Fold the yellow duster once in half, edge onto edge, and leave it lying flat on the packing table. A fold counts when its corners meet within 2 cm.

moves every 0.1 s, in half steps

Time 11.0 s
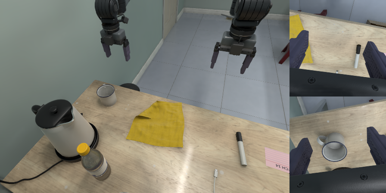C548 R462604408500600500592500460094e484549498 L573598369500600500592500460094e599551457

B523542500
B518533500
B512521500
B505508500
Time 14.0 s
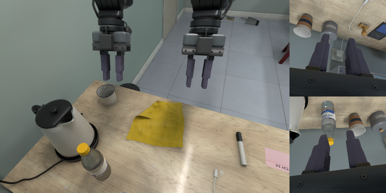C548 R470577339491587451598500481031e491532456 L529577328490587451598500481030e595539420

R499514502e500514500 L500514500e501514498
R500524500e500528500 L500524500e501526498
R500532500e500536500 L502532501e501536498
R500538500e500538500 L500538500e500538500
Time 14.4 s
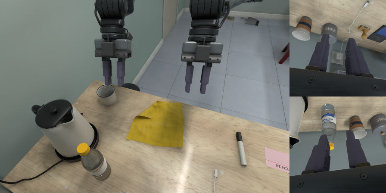C548 R470583340491587451598500481031e491537456 L529583328490587451598500481030e595544420

R500546500e500540500 L500548500e499540502
R500550500e500540500 L500548500e499540502
R500546500e500540500 L500546500e499540502
R500540500e500540500 L500540500e500540500
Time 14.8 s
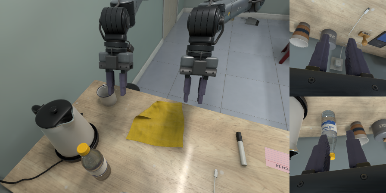C548 R470593340491587451598500481031e491546456 L529594328490587451598500481030e595554421

R500540500e500540500 L500540500e500540500
R500538500e500540500 L500538500e500540500
R500538500e500540500 L500538500e500540500
R500540500e500540500 L500540500e500540500
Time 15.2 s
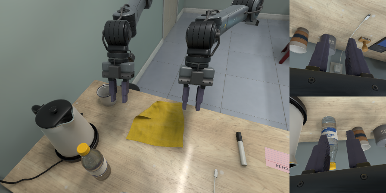C548 R470602340491587451598500481031e491555456 L529602328490587451598500481030e595563421

R500540500e500540500 L500540500e500540500
R500540500e500540500 L500540500e500540500
R500538500e500540500 L500538500e500540500
R500540500e500540500 L500538500e500540500
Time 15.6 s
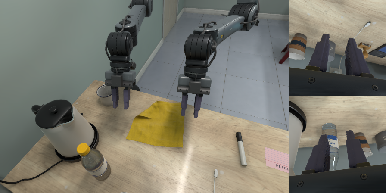C548 R470611340491587451598500481031e491564456 L529611328490587451598500481030e595572421

R500538500e500540500 L500538500e500540500
R500538500e500540500 L500540500e500540500
R500540500e500540500 L500540500e500540500
R500540500e500540500 L500538500e500540500
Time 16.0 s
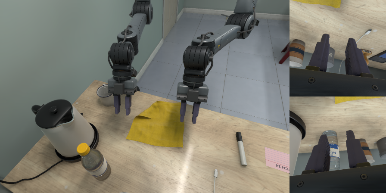C548 R470620340491587451598500481031e491573456 L529620328490587451598500481030e595581421

R500540500e500540500 L500540500e500540500
R500540500e500540500 L500540500e500540500
R500538500e500540500 L500538500e501540498
R500538500e500540500 L500538500e501540498
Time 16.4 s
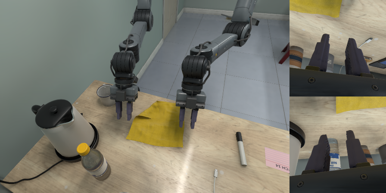C548 R470628340491587451598500481031e491582456 L529628328490587451598500481030e595590421

R500540500e500542500 L500540500e500540500
R500536500e500542500 L500536500e500540500
R500526500e500538500 L500526500e501536498
R500516500e500524500 L500516500e501524498
